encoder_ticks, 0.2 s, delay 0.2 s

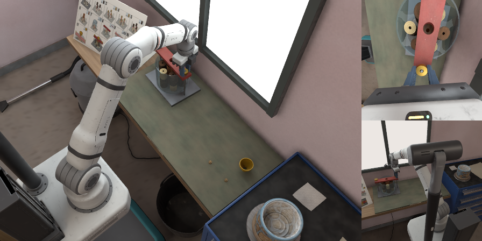R joints -15 38 82 0 60 96, 657 156 192, 0 0 -100, 99 14 0, 27. Torso joints 529. Base. Camera 8 -555 1285, 36 41 -84, 75 -66 0
1883,2486,2977,2051,2730,3142,27,529,0,0,2048

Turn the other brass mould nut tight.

1883,2486,2977,2051,2730,3152,42,529,0,0,2048
